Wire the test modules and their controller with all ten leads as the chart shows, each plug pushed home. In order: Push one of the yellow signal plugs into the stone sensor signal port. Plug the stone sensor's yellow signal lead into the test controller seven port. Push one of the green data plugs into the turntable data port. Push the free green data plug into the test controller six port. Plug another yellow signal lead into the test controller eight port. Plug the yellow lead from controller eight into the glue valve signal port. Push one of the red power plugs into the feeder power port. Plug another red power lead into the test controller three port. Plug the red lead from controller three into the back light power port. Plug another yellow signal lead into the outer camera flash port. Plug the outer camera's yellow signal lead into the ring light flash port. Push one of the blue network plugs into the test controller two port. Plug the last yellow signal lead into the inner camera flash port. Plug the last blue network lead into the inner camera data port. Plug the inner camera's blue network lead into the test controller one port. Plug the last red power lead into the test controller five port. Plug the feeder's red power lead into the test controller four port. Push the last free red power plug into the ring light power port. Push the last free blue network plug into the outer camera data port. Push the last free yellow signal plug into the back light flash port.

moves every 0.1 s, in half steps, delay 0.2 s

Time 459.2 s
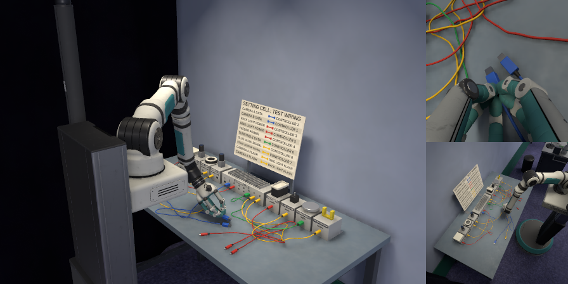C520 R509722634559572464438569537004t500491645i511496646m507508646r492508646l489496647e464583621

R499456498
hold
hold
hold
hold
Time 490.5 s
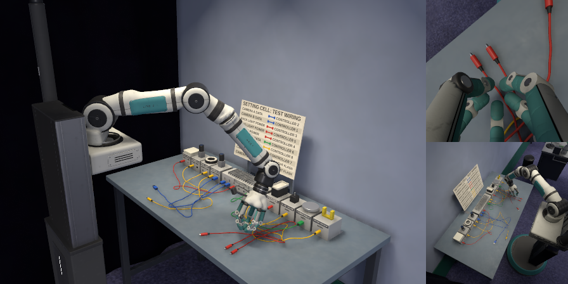C520 R532715592462587468567550556021t500481647i518494646m511515647r489515646l482494646e485588608

hold
R476520489492498509500t500498499i501499500m501501500r499501500l498500500
R454540478486496517500
R444552473483496520500t500499500
R448546474484498517500
R464538484491498511500
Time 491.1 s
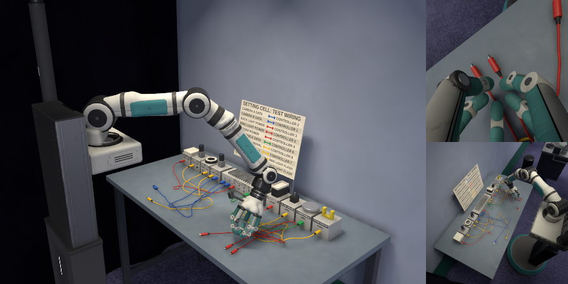C520 R526721589455581462561558553023t500480646i519494646m511516647r489516646l481494646e485593608

R483526493
R495514497
R496508499
R496506499m501504502r499504502
Rt500502500i499501500m500503502r500503502l501500500
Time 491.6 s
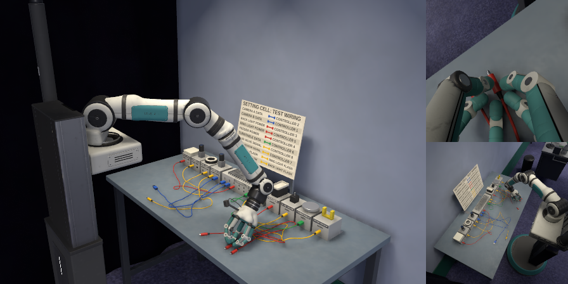C520 R520728586451576457557565550020t500480647i519494646m511513645r489513645l481494646e486602608

R495506497498500501500t500505500i496502500m498500502r502500502l505501500
Rt500505500i492503500m497500502l508502500
R494504500500500500500t500505500i495501500m497500502r502500502l505501500
R496504499t500505500i495502500r502500502l505502500
Rt500502499i497501498m498501500r502501500l503501498
Rt500506497i491503495m494496497r505497497l509503495
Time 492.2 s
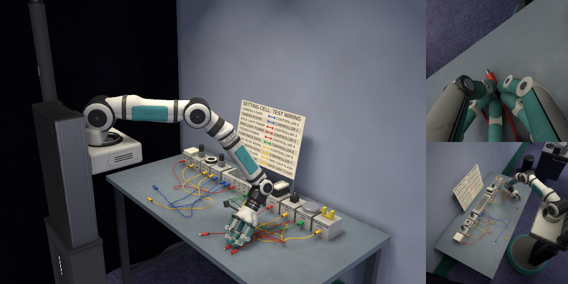C520 R520728586451576457557565550010t500486647i514495647m509508646r491509645l486495647e486603609

Rt500506497i490504495m494496497r505496497l509504495
Rm494496497
R496500499r505497498
hold
Rt500500501i499501500m500503501r500504501l501501500
R496502499t500502499i495502497m497499499r503499499l504502498
Rt500505497i492504495m495496497r505497497l508503496
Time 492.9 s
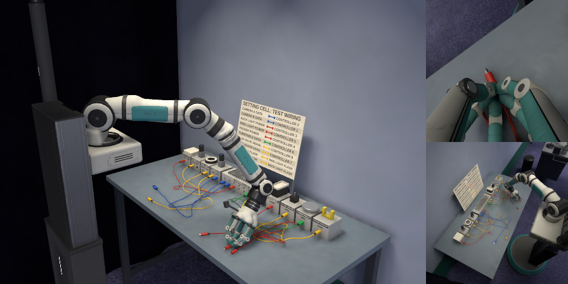C520 R520729585451576457557566550006t500489647i512495647m508507645r492508645l488495647e486603609

Ri491504495r505496497
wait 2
R496498499
R496492499
R496484499m495496497
R498474501
R498462501r505496497
R498454501
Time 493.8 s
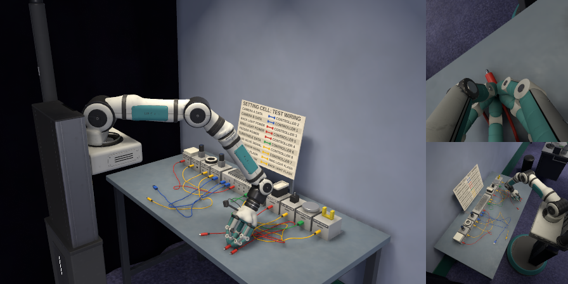C520 R520727585451576457557566550005t500490646i511496647m507508646r492508645l489496646e486601609

R498468499
hold
R498498501
hold
hold
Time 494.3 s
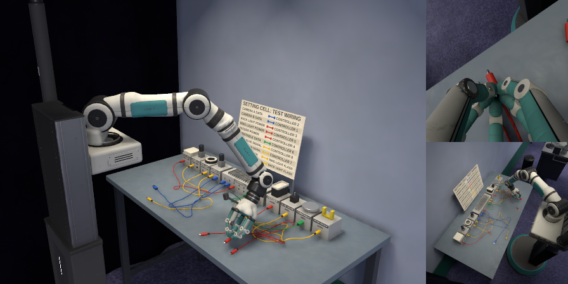C520 R520720585451576457557565550005t500490646i511496647m507508646r492508645l489496646e485594608

hold
R490496507500512500500
R482496516498526501500
R473496527498540501500
R465496536501552502500
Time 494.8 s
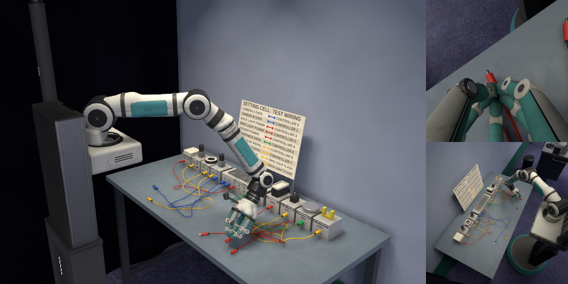C520 R519720586449575458558566548005t500490646i511496647m507508646r492508646l489496646e486594608

R462494541501558502500
R461494543501558502500
R461492549501558502500
R463492557500558500500
R470494566500558500500
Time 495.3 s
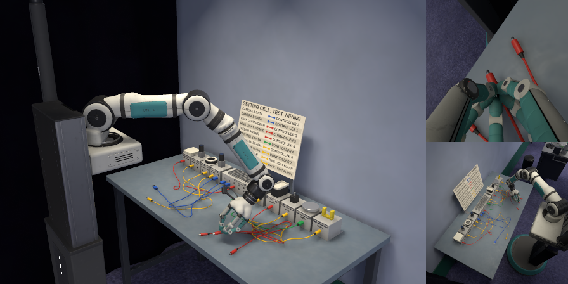C520 R510719596435574484572567517005t500490646i511496647m507508646r492508646l489496646e486594605

R476492574502558499500
R480492579502556499500
R483492582502552499500
R484494584500548500500
R486494586500546500500
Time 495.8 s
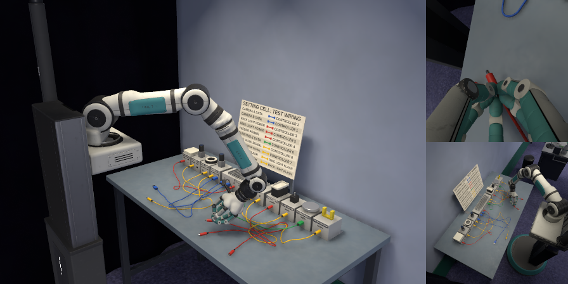C520 R503718615436574519571567479005t500490646i511496647m507508646r492508646l489496646e485587604

R486494586502540499500
R489494583502536499500
R493496567502526499500
R495498547502516499500
R499498523
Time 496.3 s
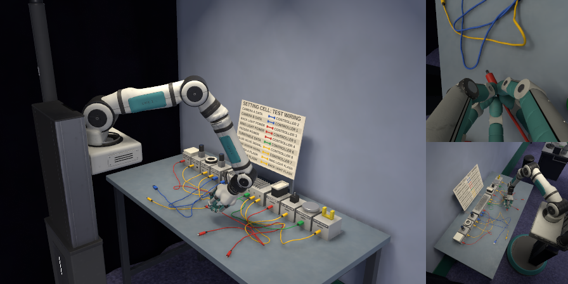C520 R501716639447574541558567453005t500490646i511496647m507508646r492508646l489496646e483581609

R498498507
R498498501500502500500
hold
hold
hold
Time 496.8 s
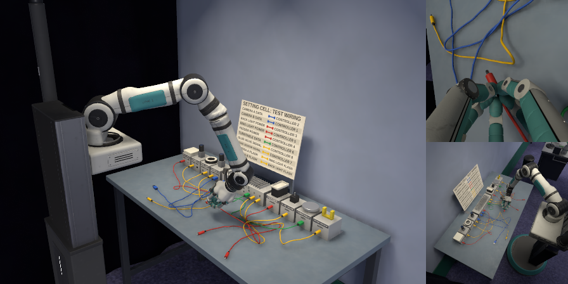C520 R501716645451574546554567449005t500490646i511496647m507508646r492508646l489496646e483580612

hold
hold
hold
R497494518500506500500
R497492539500516500500
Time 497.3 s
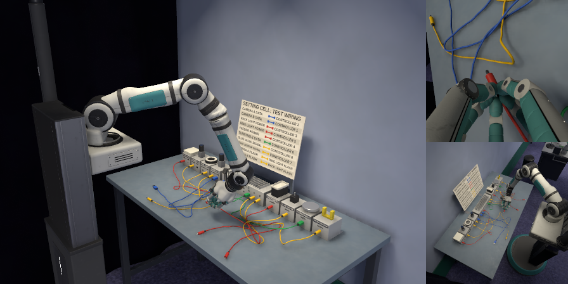C520 R501716645451574546554567449005t500490646i511496647m507508646r492508646l489496646e483580612

R499490561502528499500
R504490576502540499500
R510492581502550501500
R515494577503556503500
R521498569503558503500
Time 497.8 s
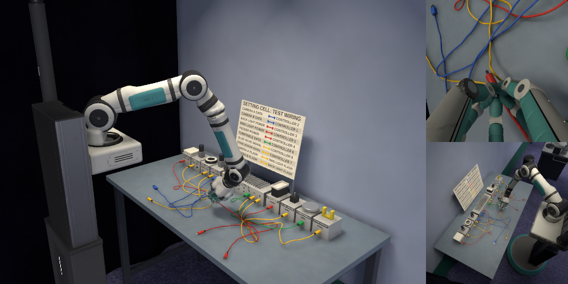C520 R502715658460574555543567440005t500490646i511496647m507508646r492508646l489496646e482577616

R524498560502560506500
R523500549503560510500
R522500539505558509500
R522504525505558511500
R520506513508558512500
